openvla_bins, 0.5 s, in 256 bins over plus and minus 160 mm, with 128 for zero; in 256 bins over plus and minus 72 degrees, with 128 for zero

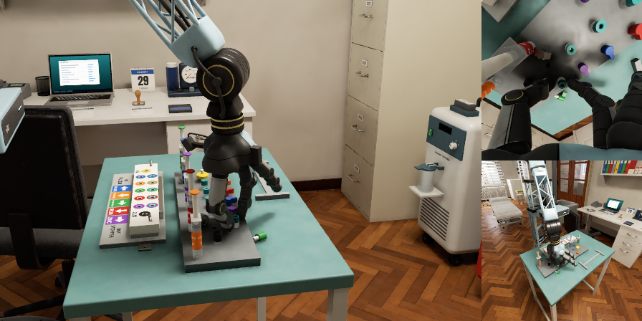R -12 105 957, 6 91 40, 52 -37 77, 22, tips 0 -24 176, 30 123 158, 0 22 178, -30 122 159. Camera 466, -1 -94 -34

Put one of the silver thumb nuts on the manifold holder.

123 83 113 127 147 134 38 128 128 128 128 130 126 128 128 128 128 128 128
